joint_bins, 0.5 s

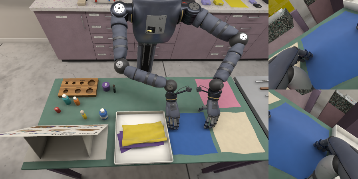R joints 56 3 -76 71 19 -67 75, 615 91 15, 7 14 -99, 100 -1 6, 96, tips 15 -12 123, 21 106 124, 4 106 126, -13 107 122, -27 101 104. L joints 74 54 -102 90 43 -34 68, 618 273 16, 7 -14 -99, -100 0 -7, 96, tips 15 12 123, 21 -105 124, 4 -106 126, -13 -106 121, -28 -103 103. Torso joints 741. Base. Camera 978 -198 826, -59 6 -80, 6 100 3

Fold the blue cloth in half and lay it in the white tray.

130 125 130 119 130 133 124 255 128 126 127 128 128 128 128 128 128 128 128 128 128 128 128 129 123 128 120 135 130 122 255 128 128 128 128 128 128 128 128 128 128 128 128 128 128 128 128 128 128 128
